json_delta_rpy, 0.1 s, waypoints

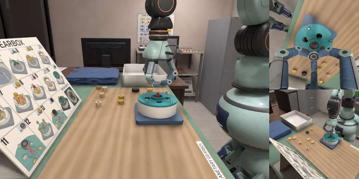R 322 148 115, 0 0 -100, 98 22 0, 27, tips 0 -23 131, 18 11 131, -19 10 131. Base. Camera 286 726 288, 18 -93 -31, -98 -19 1

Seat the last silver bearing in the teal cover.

{"arm": {"position": {"x": -7.1, "y": 8.4, "z": -13.2}, "rotation": {"roll": 0.3, "pitch": 0.4, "yaw": -0.8}, "grip": 0.09, "thumb": {"thumb_x": 0.0, "thumb_y": 3.4, "thumb_z": -1.8}, "index": {"index_x": -6.0, "index_y": -4.0, "index_z": -3.0}, "middle": {"middle_x": 4.5, "middle_y": -2.3, "middle_z": -2.3}}, "base": {"forward": 0.2, "left": 0.3, "turn_left": 0.0}}
